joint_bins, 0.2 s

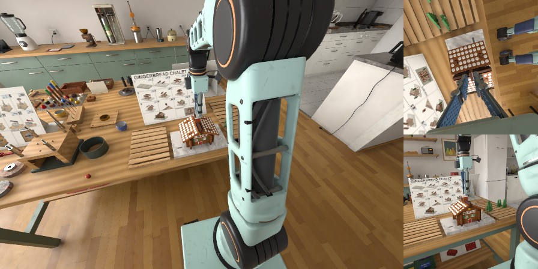R joints -8 17 -7 92 2 71 -93, 511 23 1002, 1 0 -100, -100 -6 -1, 17. Torso joints 249. Base. Camera -1 118 1386, 68 -15 -72, -21 -98 0

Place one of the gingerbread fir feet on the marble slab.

138 133 125 116 130 137 116 37 128 128 128 128
